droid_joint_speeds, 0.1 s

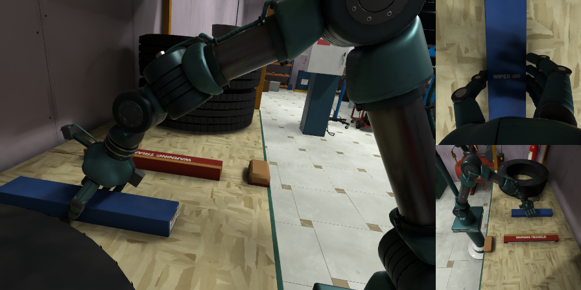R joints 3 24 103 2 22 84, 677 -49 35, 51 -6 -86, 0 -100 7, 68, tips 0 -47 145, 35 38 146, 12 40 146, -12 39 147, -35 38 147. Camera 373 374 355, 9 -93 -35, -99 -13 10

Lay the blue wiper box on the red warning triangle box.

[0.00, 0.00, 0.00, 0.00, 0.00, 0.00, 0.61, 0.000, 0.025, -0.008, 0.000, -0.032, 0.000, 0.000, -0.027, -0.009, 0.000, -0.029, -0.008, 0.000, -0.033, -0.009]
